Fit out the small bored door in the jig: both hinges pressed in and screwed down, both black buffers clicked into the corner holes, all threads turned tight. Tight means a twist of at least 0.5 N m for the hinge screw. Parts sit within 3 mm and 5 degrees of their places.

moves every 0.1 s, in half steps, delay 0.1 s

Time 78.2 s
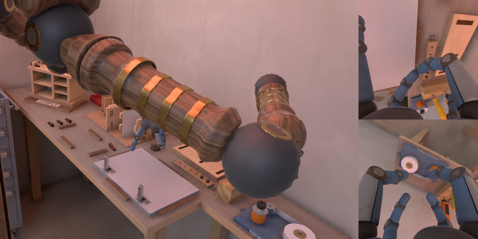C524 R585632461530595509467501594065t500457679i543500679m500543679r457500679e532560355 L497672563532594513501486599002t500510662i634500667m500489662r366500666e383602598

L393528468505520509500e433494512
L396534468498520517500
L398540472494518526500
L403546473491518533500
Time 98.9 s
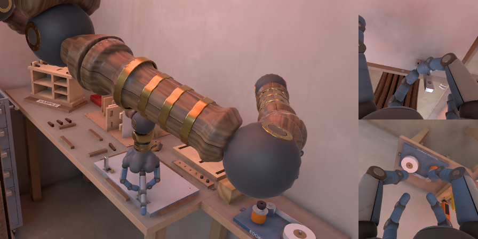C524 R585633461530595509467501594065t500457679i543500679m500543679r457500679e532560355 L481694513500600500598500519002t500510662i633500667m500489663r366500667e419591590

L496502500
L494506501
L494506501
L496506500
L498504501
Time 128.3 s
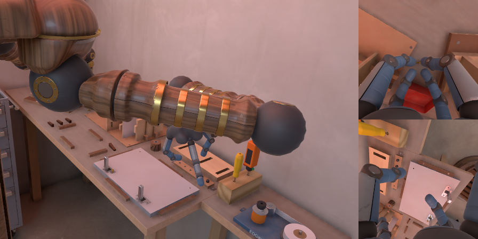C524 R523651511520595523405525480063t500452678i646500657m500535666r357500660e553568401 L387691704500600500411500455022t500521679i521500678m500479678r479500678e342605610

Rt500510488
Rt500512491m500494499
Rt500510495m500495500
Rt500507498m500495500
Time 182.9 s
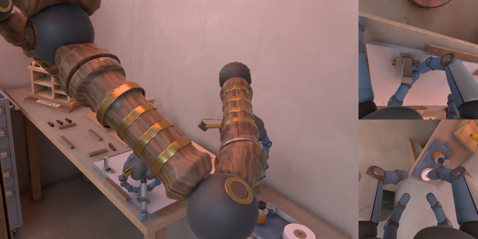C524 R561627458530595507585470543065t500457679i543500679m500542679r457500679e521581353 L482697515497599515402500479002t500511663i633500667m500489662r366500667e406618573

L497500499
hold
L496500500
hold
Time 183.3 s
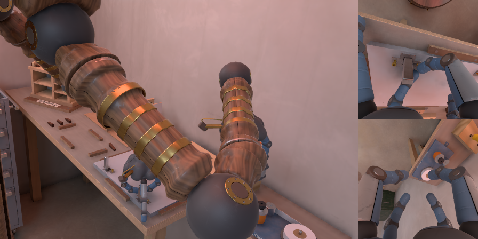C524 R561627458530595507585470543065t500457679i543500679m500542679r457500679e521581353 L482697514497599515402500479002t500511663i633500667m500489663r366500667e407618573

hold
L497500499
hold
hold
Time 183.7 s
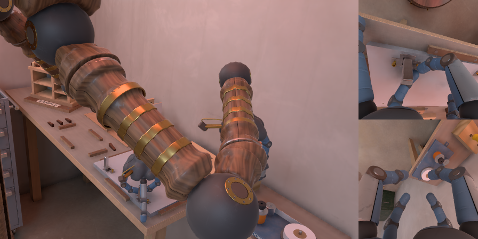C524 R561627458530595507585470543065t500457679i543500679m500542679r457500679e521581353 L482698514497599515402500479002t500510663i633500667m500489663r366500667e406618573

hold
hold
L497500499
L496500497
hold
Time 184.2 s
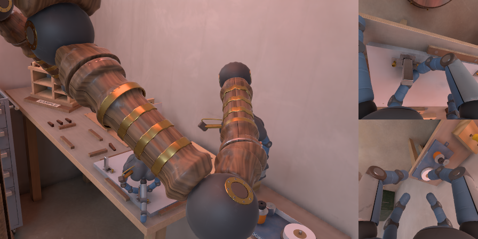C524 R561627458530595507585470543065t500457679i543500679m500542679r457500679e521581353 L482698514497599515402500479002t500510663i633500667m500489663r366500667e406618572

L496500497
hold
hold
L497498499
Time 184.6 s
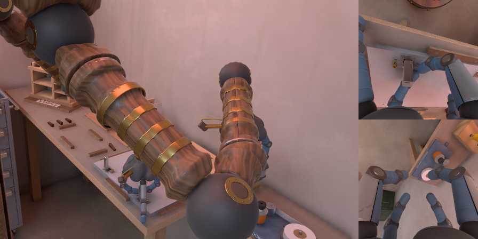C524 R561627458530595507585470543065t500457679i543500679m500542679r457500679e521581353 L481698513497599515402500479002t500510663i633500667m500489663r366500667e406618572

hold
hold
R487492514501494502500
R476490527499486503500
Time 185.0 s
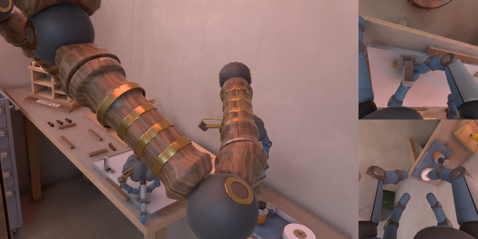C524 R561627458530595507585470543065t500457679i543500679m500542679r457500679e521581353 L481698513497599515402500479002t500510663i633500667m500489663r366500667e406618572

R462504544498474505500
R454522557498464505500
R451534564498456501500e522502531
R450542562496450497500
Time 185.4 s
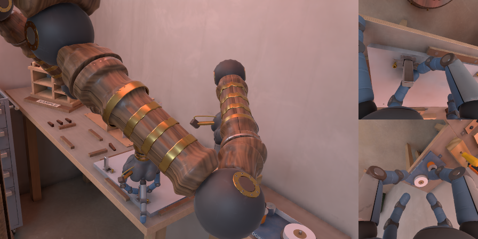C524 R554628467525596511576473559065t500457679i543500679m500542679r457500679e525581358 L481698513497599515402500479002t500510663i633500667m500489663r366500667e406618572

R451548557494448494500
R454550553492446493500
R459552550489446492500
R463554548489448492500
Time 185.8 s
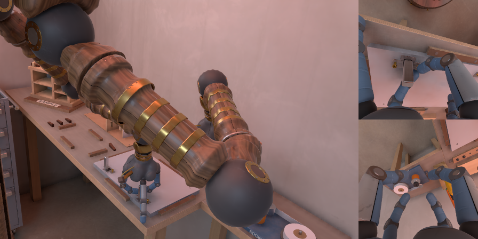C524 R544639480523596516546475585065t500457679i543500679m500542679r457500679e531581366 L481698513497599515402500479002t500510663i633500667m500489663r366500667e407618572

R462558544489448492500e531490547
R465560540490448494500e528488546
R468564538494450501500e520494539
R471566534497452511500
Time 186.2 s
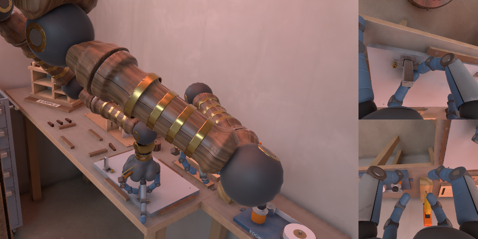C524 R536653490522596516507482598065t500457679i543500679m500542679r457500679e537579377 L481698513497599515402500479002t500510663i633500667m500489663r366500667e407618572

R477566529500454516500
R481564524503458519500
R486558517507466517500
R491550512508474514500
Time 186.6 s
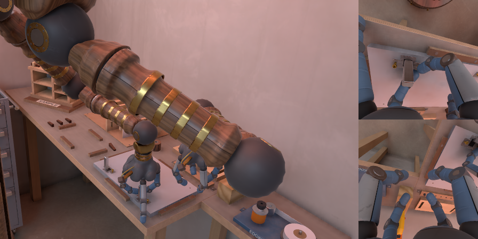C524 R531668497505598520473482595065t500457679i543500679m500542679r457500679e539579382 L481698513497599515402500479002t500510663i633500667m500489663r366500667e407618572

R492538507506482511500
R493528504503488505500
R496514502
hold
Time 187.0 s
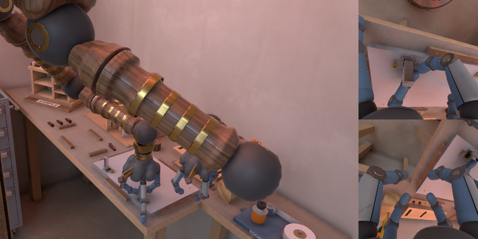C524 R529678499494597524460476589065t500457679i543500679m500542679r457500679e539582383 L481698513497599515402500479002t500510663i633500667m500489663r366500667e407618572

Lt500498499m501502498
hold
hold
hold
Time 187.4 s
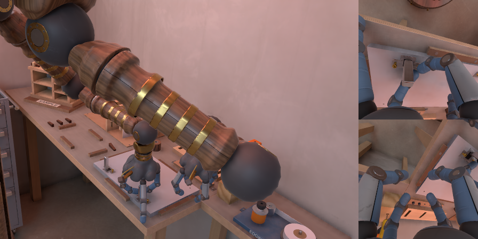C524 R529678499494597524460476589065t500457679i543500679m500542679r457500679e538582383 L481698513497599515402500479002t500510663i633500667m500489663r366500667e407618572

R496498502
R495498503
hold
hold
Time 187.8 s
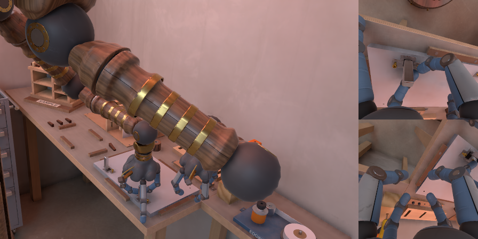C524 R529678500494597524460476589065t500457679i543500679m500542679r457500679e538582383 L481698513497599515402500479002t500510663i633500667m501489662r366500667e407618572

hold
hold
L497498499
L499498498
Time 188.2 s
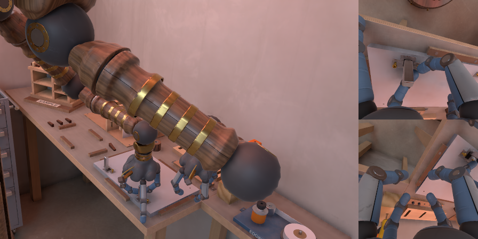C524 R529678500494597524460476589065t500457679i543500679m500542679r457500679e538582383 L481698513497599515402500479002t500510663i633500667m501489662r366500667e407618572

L498498496
hold
L496498497
L498498496
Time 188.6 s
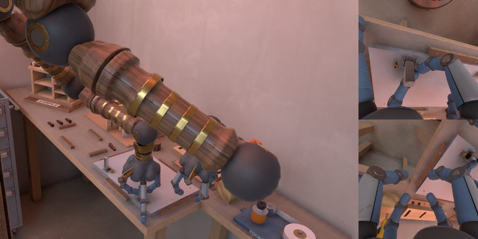C524 R529678500494597524460476589065t500457679i543500679m500542679r457500679e538582383 L481698513497599515402500479002t500510663i633500667m501489662r366500667e407618572

hold
Lm499502499
L497498499
hold
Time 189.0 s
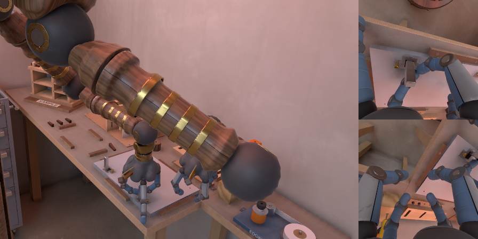C524 R529678500494597524460476589065t500457679i543500679m500542679r457500679e538582383 L482697512497599515402500479000t500509662i633500667m500490661r366500667e407618571

Lt500497501i513500490m500503502r488500491
L497500499
Lt500499500m500501500
L498498501t500500499i503500498
L496496502t500504499m500497499
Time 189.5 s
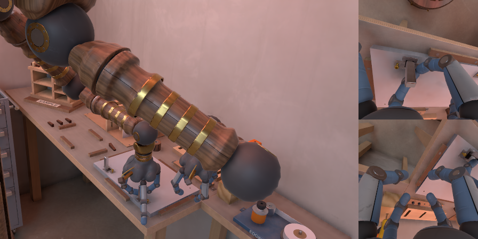C524 R529678500494597524460476589065t500457679i543500679m500542679r457500679e538582383 L482698512497599515402500479000t500508664i645500658m500491664r355500659e407619571

L496494500t500508500m500493500
L497492499t500510500m500491500
L498490501m500492500
L497488504495500498500
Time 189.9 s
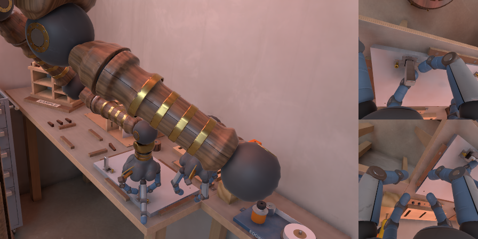C524 R529678500494597524460476589065t500457679i543500679m500542679r457500679e538582383 L482697512497599515402500479011t500516663i646500658m500485663r355500658e407618572

L496488505492500498500
L497492506489500497500
L495494507485500497500
L495494507485500497500
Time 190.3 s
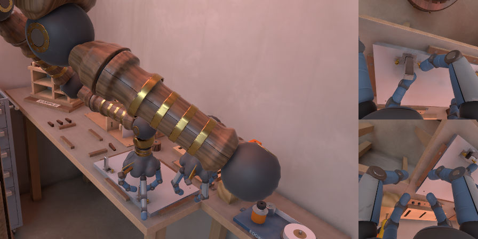C524 R529678500494597524460476589065t500457679i543500679m500542679r457500679e538582383 L482695513498599510402500479019t500519663i646500658m500481663r355500658e404618574

L497496506489500497500
L497498504493500499500
L496498502496500500500
hold
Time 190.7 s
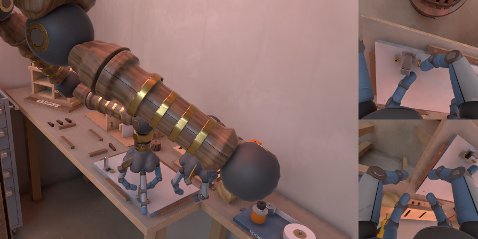C524 R529678500494597524460476589065t500457679i543500679m500542679r457500679e538582383 L481694514500600501402500480019t500519663i646500658m500481663r355500658e398619576

hold
L496502502
L496506505
L496510505
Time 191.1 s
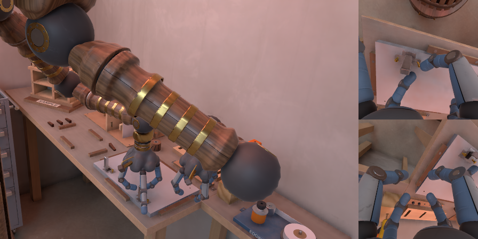C524 R529678500494597524460476589065t500457679i543500679m500542679r457500679e538582383 L481694514500600500402500480019t500519663i646500658m500481663r355500658e398619576

L496514505
L497514504
L497512504
L496508502
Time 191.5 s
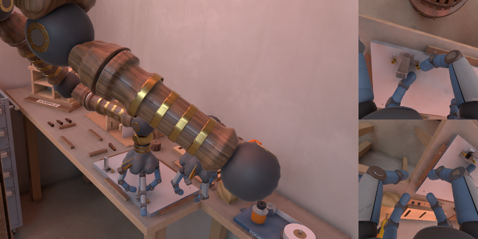C524 R529678500494597524460476589065t500457679i543500679m500542679r457500679e538582383 L481697515500600500402500480019t500519663i646500658m500481663r355500658e397620576

hold
L497500499
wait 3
Lt500495500m500505500
hold
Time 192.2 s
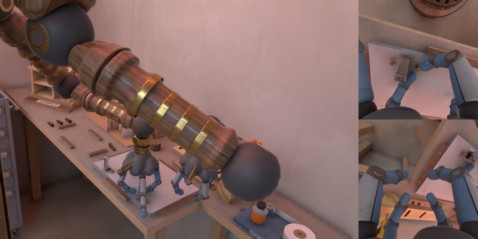C524 R529678500494597524460476589065t500457679i543500679m500542679r457500679e538582383 L481698515500600500402500480019t500519663i646500658m500480663r355500658e397620576

Lt500495500m500505500
Lt500495500m500505500
Lt500495500m500505500
Lt500495500m500505500
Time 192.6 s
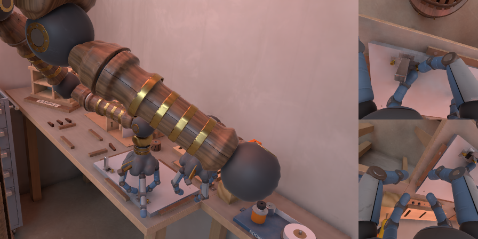C524 R529678500494597524460476589065t500457679i543500679m500542679r457500679e538582383 L481698515500600500402500480007t500513663i646500658m500486663r355500658e397620576

Lt500499499m500501499
Lt500499498i498500502m500503497r503500503
Li496500503r507500505
L497500499i495500504r507500506
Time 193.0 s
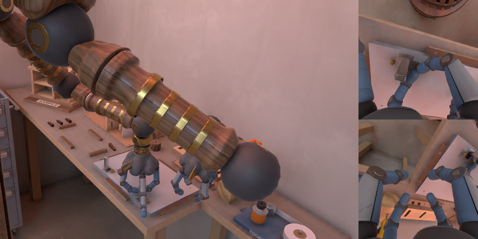C524 R529678500494597524460476589065t500457679i543500679m500542679r457500679e538582383 L481698515500600500402500480002t500510663i645500658m500488663r355500658e397620576

L499500498i496500503r506500504
Li494500505r505500504
L498498496i494500505
hold
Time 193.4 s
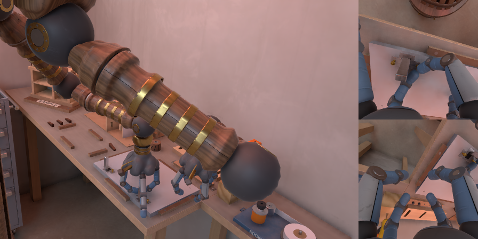C524 R529678500494597524460476589065t500457679i543500679m500542679r457500679e538582383 L481698515500600500402500480002t500510662i639500663m500489662r363500665e397620576

L498500496i499500501r502500501
L498500496
Li502500498
L499500498i503500498
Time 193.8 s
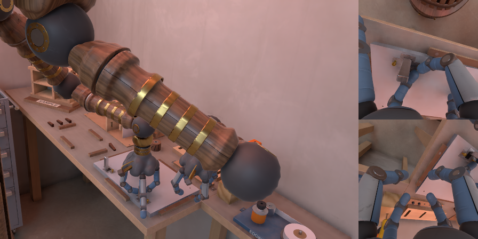C524 R529678500494597524460476589065t500457679i543500679m500542679r457500679e538582383 L481698514500600500402500480002t500510662i636500666m500489662r366500667e397620575

L499500498
Li499500501
L497500499i499500501
Li500500499
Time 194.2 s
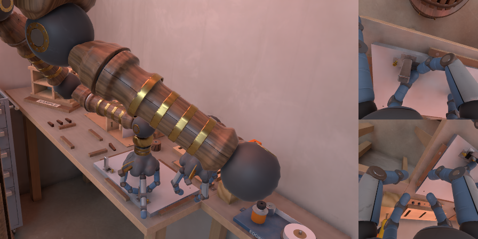C524 R529678500494597524460476589065t500457679i543500679m500542679r457500679e538582383 L481698514500600500402500480002t500510662i639500664m500488662r367500667e397620575

hold
L497500499
hold
L496500497
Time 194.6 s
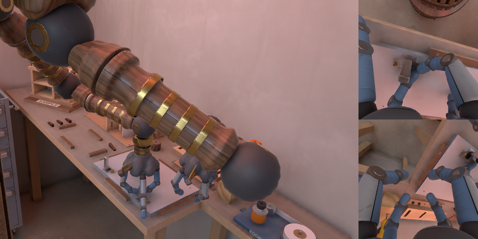C524 R529678500494597524460476589065t500457679i543500679m500542679r457500679e538582383 L481698514500600500402500480002t500510662i634500668m500488662r367500667e398620575

hold
L498500496
hold
L497502499
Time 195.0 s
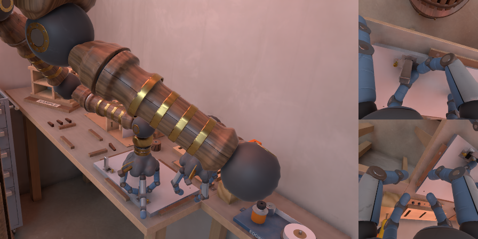C524 R529678500494597524460476589065t500457679i543500679m500542679r457500679e538582383 L481698513500600500402500480002t500510662i633500668m500489662r367500667e398620575

hold
hold
hold
Li503500498m500501500
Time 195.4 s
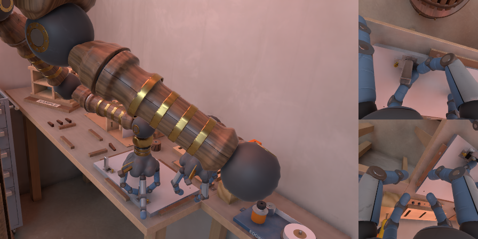C524 R529678500494597524460476589065t500457679i543500679m500542679r457500679e538582383 L481698513500600500402500480002t500510662i633500668m500488662r367500667e398620574

Lt500500501i501500500m500501500
Lt500501500m500499500
Lt500502500m500498500
Lt500503500m500497500
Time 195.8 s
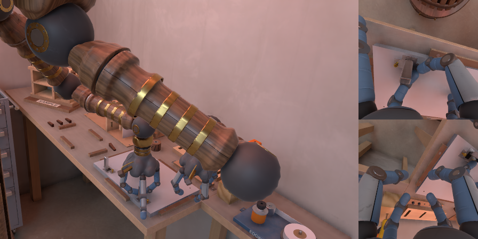C524 R529678500494597524460476589065t500457679i543500679m500542679r457500679e538582383 L481698513500600500402500480002t500510662i633500668m500488662r367500667e398620575

Lt500504500m500496501
Lt500507500i505500497m500494500r495500497
Li508500493m500495500r491500494
Li509500493r491500493
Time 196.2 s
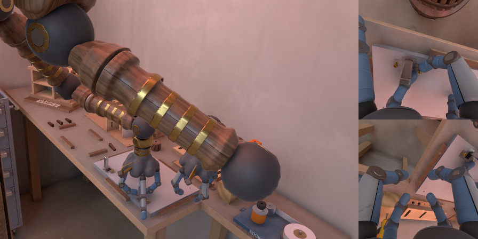C524 R529678500494597524460476589065t500457679i543500679m500542679r457500679e538582383 L481699513500600500402500480012t500515662i635500667m500484662r365500666e398621574

Lt500501501i505500496r494500495
Lm500499501r497500497
Li505500496r495500496
Li504500496
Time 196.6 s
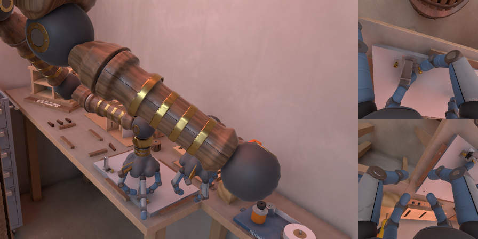C524 R529678500494597524460476589065t500457679i543500679m500542679r457500679e538582383 L481699513500600500402500480019t500519663i642500661m500481663r358500661e398621574

hold
L496494500i504500497r499500499
L496488502i503500497e506492506
L498484501i503500497e507492508
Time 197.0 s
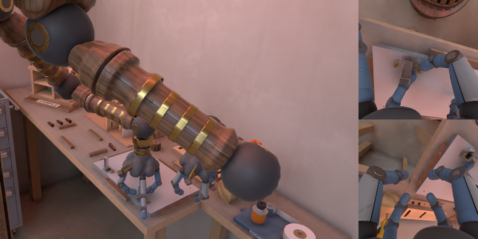C524 R529678500494597524460476589065t500457679i543500679m500542679r457500679e538582383 L481698513500600500402500480019t500519663i643500660m500481663r354500658e398621575

L498482501e506494506
L496484502
L496486502
L496492502
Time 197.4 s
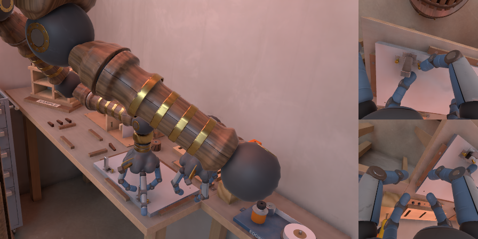C524 R529678500494597524460476589065t500457679i543500679m500542679r457500679e538582383 L481695513500600500402500480019t500519663i646500658m500481663r354500658e398619576

hold
L497498499
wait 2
L496504502
L497508506
